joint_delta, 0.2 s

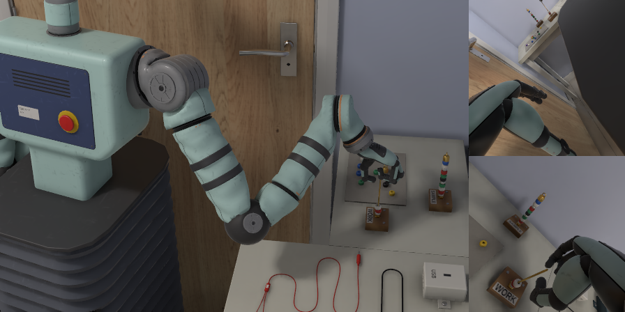R joints -11 30 45 122 55 -124 89, 236 -609 111, 0 0 -100, 20 -98 0, 11, tips 15 22 91, 15 55 92, 5 36 58. L joints -8 -2 -24 144 67 -130 11, 249 60 81, 0 0 -100, -42 91 0, 81, tips 13 10 103, 18 -89 104, 3 -90 105. Torso joints 254. Base. Camera -1062 -901 1102, 74 36 -57, 42 -91 -4

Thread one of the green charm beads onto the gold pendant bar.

R500500500500500500500502t500499500i499502500m500500503 Lt500500500 B500500500
